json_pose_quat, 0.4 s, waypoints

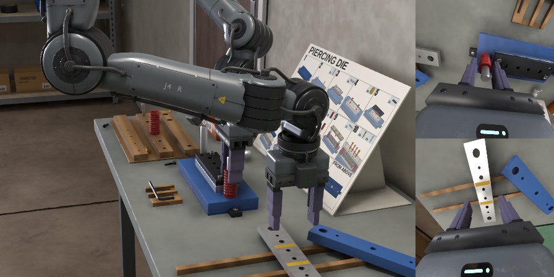R 374 -344 95, 1 0 -100, 100 -4 1, 61. L 345 -102 81, -1 0 -100, 0 100 0, 35. Base. Camera -58 -1219 605, 28 89 -35, 96 -29 1
{"right": {"position": [0.374, -0.344, 0.095], "rotation": [0.001, 0.720, 0.694, 0.003], "gripper": 0.061}, "left": {"position": [0.345, -0.102, 0.081], "rotation": [0.007, 0.001, -1.000, 0.001], "gripper": 0.035}, "base": [0.000, 0.000, 0.000]}

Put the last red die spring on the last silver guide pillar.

{"right": {"rotation": [0.001, 0.721, 0.692, 0.002]}, "left": {"position": [0.344, -0.099, 0.123], "rotation": [0.002, 0.002, -1.000, 0.003]}}
